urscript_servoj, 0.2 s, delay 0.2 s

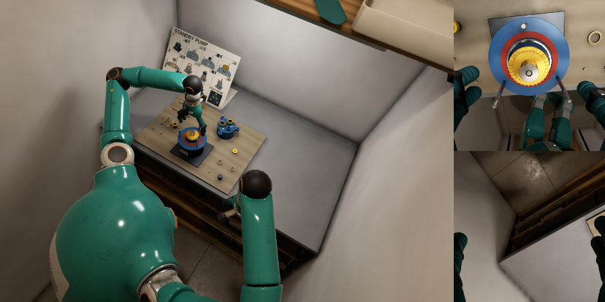R joints -5 140 77 104 -39 104 154, 325 -180 358, 0 0 -100, 0 100 0, 126, tips 0 -75 146, 12 74 147, -12 74 147. L joints 109 99 -63 117 -69 99 -21, 416 330 196, 0 0 -100, 37 -93 0, 101, tips 0 59 145, 12 -59 146, -12 -59 146. Torso joints 399. Base. Camera 72 -377 1145, 36 45 -82, 87 -49 11
servoj([-0.0896, 2.4491, 1.3376, 1.8117, -0.6743, 1.8171, 2.6906]) # right
rq_move(0) # right
set_thumb([0.000, -0.075, 0.146]) # right
set_index([0.012, 0.074, 0.147]) # right
set_middle([-0.012, 0.074, 0.147]) # right
servoj([1.9111, 1.7210, -1.1031, 2.0357, -1.1978, 1.7286, -0.3745]) # left
rq_move(52) # left
set_thumb([0.000, 0.059, 0.145]) # left
set_index([0.012, -0.059, 0.146]) # left
set_middle([-0.012, -0.059, 0.146]) # left
set_torso([0.399])
set_base([0.000, 0.000, 0.0000])

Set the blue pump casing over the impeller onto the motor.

servoj([-0.0956, 2.4487, 1.3347, 1.8141, -0.6767, 1.8120, 2.6878]) # right
servoj([1.9473, 1.6424, -1.1564, 1.9021, -1.2373, 1.7476, -0.2842]) # left
rq_move(38) # left
set_thumb([0.000, 0.063, 0.145]) # left
set_index([0.012, -0.062, 0.146]) # left
set_middle([-0.012, -0.062, 0.146]) # left
set_torso([0.400])
set_base([0.000, 0.000, -0.0001])
